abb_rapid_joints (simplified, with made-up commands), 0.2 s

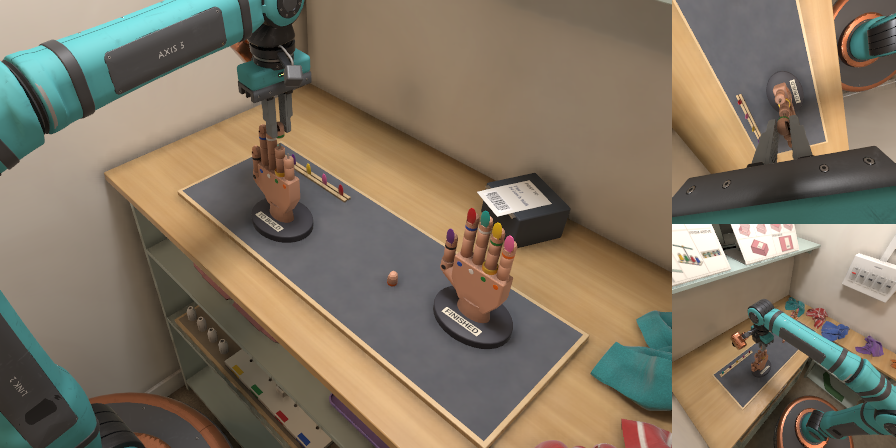R joints -21 -10 97 0 93 -81, 512 175 1081, 0 0 -100, -98 -21 0, 17. Camera 224 -632 1604, 33 68 -66, 90 -44 0
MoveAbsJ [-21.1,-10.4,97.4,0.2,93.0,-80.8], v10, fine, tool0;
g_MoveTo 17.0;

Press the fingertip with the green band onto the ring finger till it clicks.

MoveAbsJ [-21.2,-10.6,99.0,0.2,91.6,-80.8], v60, fine, tool0;
g_MoveTo 0.0;
